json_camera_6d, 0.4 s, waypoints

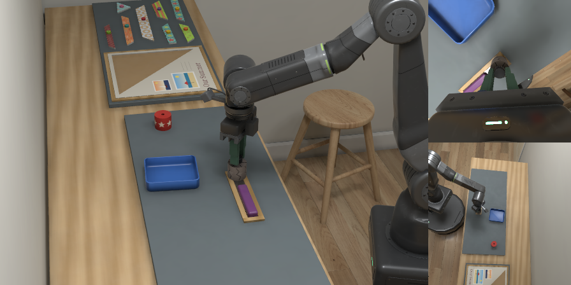R 57 34 1742, -1 84 54, 44 -49 76, 24. Camera 1047, 1 -84 -54
{"arm": {"position": [0.057, 0.034, 1.742], "rotation": [-0.899, -0.244, 0.363, 0.438, -0.487, 0.756], "gripper": 0.024}}

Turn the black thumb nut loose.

{"arm": {"position": [0.057, 0.034, 1.743], "rotation": [-0.900, -0.246, 0.360, 0.436, -0.489, 0.756], "gripper": 0.039}}
